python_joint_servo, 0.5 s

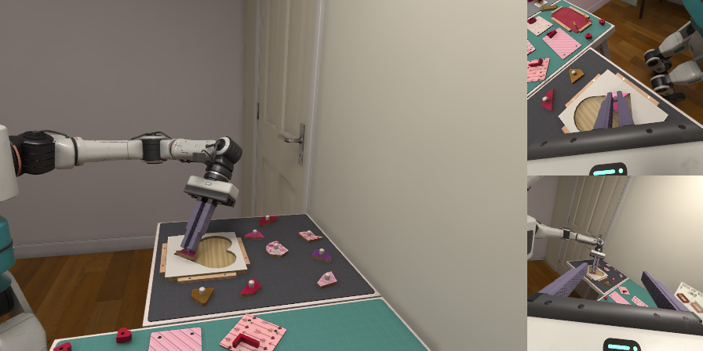R joints 43 31 17 120 -73 87 -27, 403 -157 319, 30 95 -7, 92 -27 27, 128. L joints 75 70 -67 80 -58 90 -77, 471 341 41, 2 -63 -78, -100 -3 0, 11. Torso joints 205. Base. Camera 974 -218 435, -46 84 -28, 87 49 3
right.servo_j([0.754, 0.541, 0.290, 2.102, -1.279, 1.527, -0.472])
right.gripper.move(0.128)
left.servo_j([1.317, 1.229, -1.177, 1.404, -1.016, 1.568, -1.343])
left.gripper.move(0.011)
torso.move(0.205)
base.move(0.000, 0.000, 0.000)

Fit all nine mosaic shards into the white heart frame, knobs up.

left.servo_j([1.298, 1.230, -1.182, 1.409, -1.019, 1.547, -1.353])
left.gripper.move(0.000)
